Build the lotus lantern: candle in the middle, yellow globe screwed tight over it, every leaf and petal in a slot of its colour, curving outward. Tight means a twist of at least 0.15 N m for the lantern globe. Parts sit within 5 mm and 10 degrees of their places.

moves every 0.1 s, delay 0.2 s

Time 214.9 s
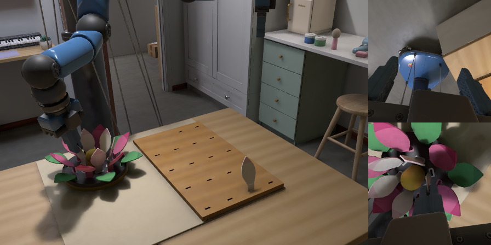C527 R423620448512597520449523417003e428558516 L565580579500600500481500402094e500544620

R500501499
R499503499501500500500
R499504499
R500505499
R500505500
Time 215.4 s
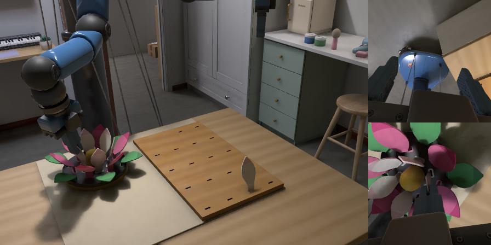C527 R423621448512597521449524417003e428558515 L565580579500600500481500402094e500544620

R500505500
R500505500
R500505500
R500504500
hold
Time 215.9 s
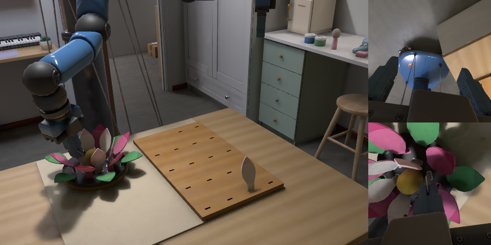C527 R423624448512597521449524417003e428558514 L565580579500600500481500402094e500544620

hold
R500500500500500500513
hold
hold
hold
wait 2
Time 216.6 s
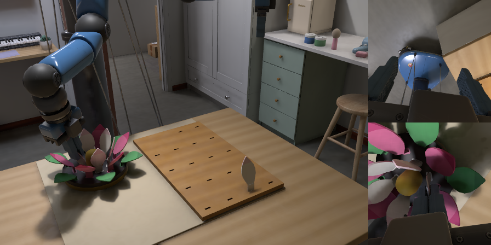C527 R423625448512597521449524417014e428558514 L565580579500600500481500402094e500544620

R499498500
R498491498
R498481496499501500500
R500469492499505501503
R507462489499510503500
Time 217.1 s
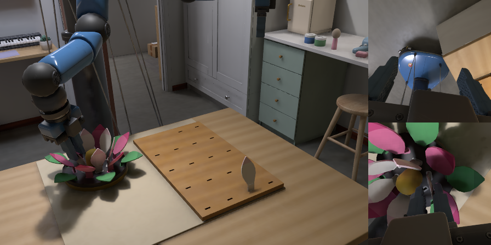C527 R423623447512597521449524417016e428558514 L565580579500600500481500402094e500544620

R526467487499517504500
R543477487500523504500
R552489489503527504500
R555498492505530504500
R555503494505531504500
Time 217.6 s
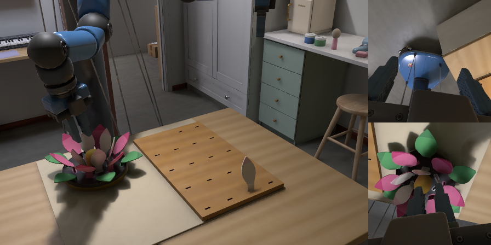C527 R433607442511598516429519432019e431557512 L565580579500600500481500402094e500544620

R553504495504532504500
R552504495500534504500
R552504495496535504500
R553504496494535503500
R553504496492535501500
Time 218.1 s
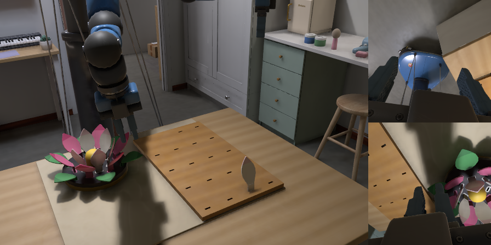C527 R463608439512598515402514485019e440556508 L565580579500600500481500402094e500544620

R553505495491535499500
R553504495491535498500
R554504496491533496500
R555504496491531495500
R556504497493529494500
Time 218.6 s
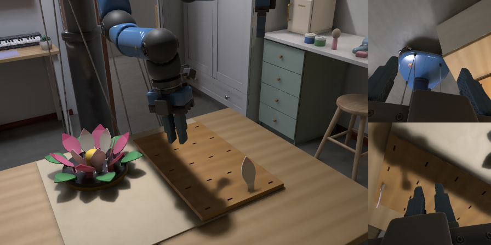C527 R493610437513599493413515547019e449556513 L565580579500600500481500402094e500544620

R556505498494526494500
R551508499497520495500
R542510499500513496500
R526511497500506498500
R512510497500502499500
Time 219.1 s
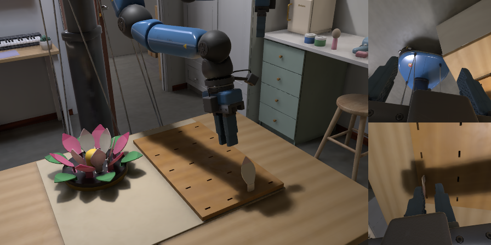C527 R523613437513596475448528581019e462552511 L565580579500600500481500402094e500544620

R503506498
hold
hold
hold
R500503499
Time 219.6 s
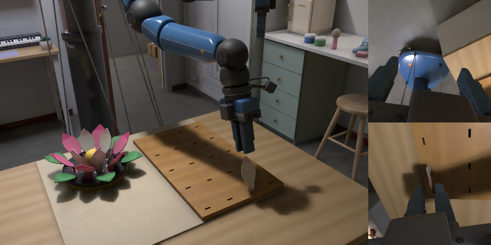C527 R531617436514596475454529584019e468548508 L565580579500600500481500402094e500544620

R501506498
R501511497
R501515496499501500500
R502517496
R503516496500500500500
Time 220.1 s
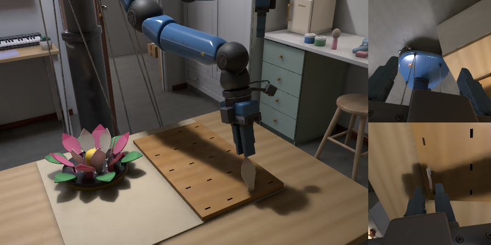C527 R531620436514596475453529584019e469547507 L565580579500600500481500402094e500544620

R502512497
R501507498500500500495
hold
hold
R499499500
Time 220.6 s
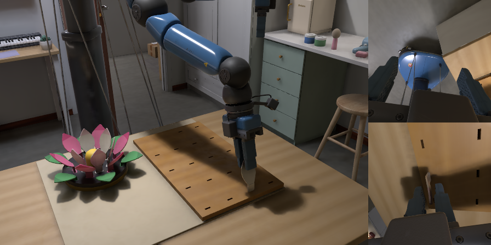C527 R532628434513596474454529584019e472543503 L565580579500600500481500402094e500544620

hold
R500500500500500500496
hold
R500500500500500500497
hold
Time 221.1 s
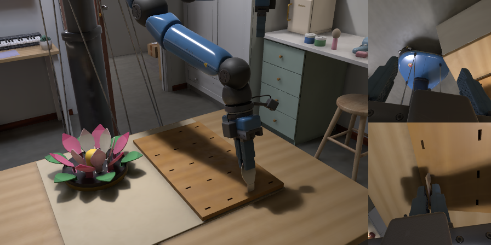C527 R532628433514596474454529584010e472543503 L565580579500600500481500402094e500544620

R500499500500500500497
hold
hold
R500498500500500500505
R500489500
